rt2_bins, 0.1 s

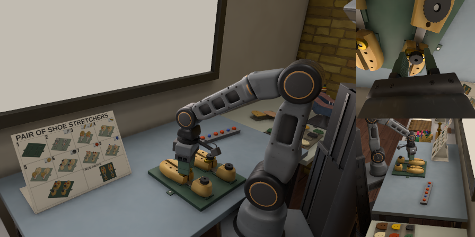R 299 -123 73, 0 0 -100, 30 95 0, 38. Base. Camera 306 691 600, 3 -92 -40, -100 -6 5

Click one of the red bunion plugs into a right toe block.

0 128 129 133 128 128 128 152 128 128 128
